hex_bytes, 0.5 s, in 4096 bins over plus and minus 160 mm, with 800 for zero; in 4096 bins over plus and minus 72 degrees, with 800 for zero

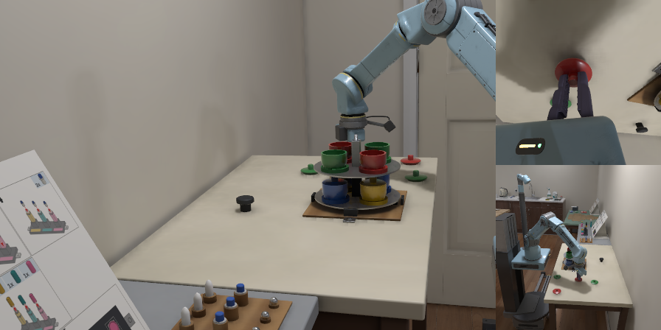R 248 390 1559, 0 100 0, 22 0 -98, 13. Base. Camera 1287, -1 24 97, 100 6 0

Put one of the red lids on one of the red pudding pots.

65CB1A455800800800FFF800800800
